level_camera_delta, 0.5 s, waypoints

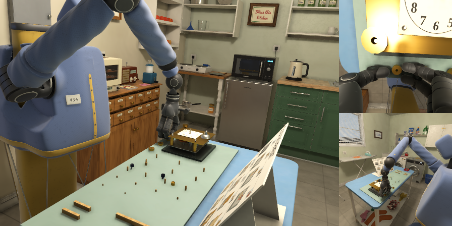R 33 447 1202, -1 100 -1, -46 -1 -89, 25, tips 0 -25 158, 15 23 160, -15 23 160. Base. Camera 472, 2 26 96, 100 -8 0

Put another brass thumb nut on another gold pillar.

R500514500500500500500t500500500i500500500m500500500 B500500500
